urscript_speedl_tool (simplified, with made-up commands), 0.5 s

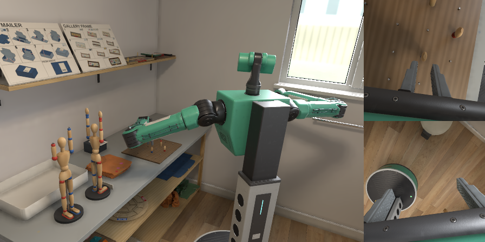R 713 647 1877, 0 100 0, 95 0 30, 110. L -179 833 1791, 18 91 37, 90 0 -43, 24. Base. Camera 927, 2 34 94, 100 -6 0

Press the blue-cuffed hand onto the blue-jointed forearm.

right: speedl(in_tool([0.000, 0.000, 0.000, 0.00, 0.00, 0.00]), a=5)
right: rq_move(0)
left: speedl(in_tool([-0.002, -0.001, 0.068, 0.00, 0.00, 0.01]), a=5)
left: rq_move(200)
set_base([0.000, 0.000, 0.000])
